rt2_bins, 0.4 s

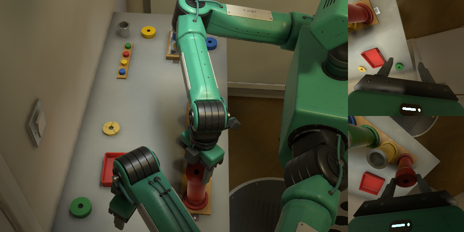R 347 221 160, 6 10 -99, -82 57 1, 58. L 474 399 210, 17 -4 -99, 25 97 0, 71. Camera 267 815 1085, 15 -63 -76, -97 -24 1

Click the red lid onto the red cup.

0 126 125 123 160 104 126 139 128 128 128 128 128 128 92
